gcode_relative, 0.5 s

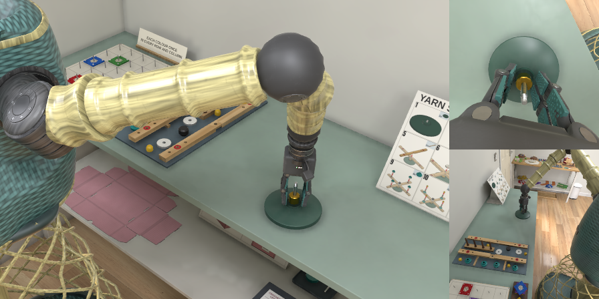R 650 -387 57, -1 0 -100, -73 68 1, 41. Base. Camera -237 -1224 1109, 49 63 -60, 80 -60 2

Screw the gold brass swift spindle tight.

G91 G1 X-0.2 Y0.1 Z0.1 A-0.1 B-0.3 C55.7 S40.6
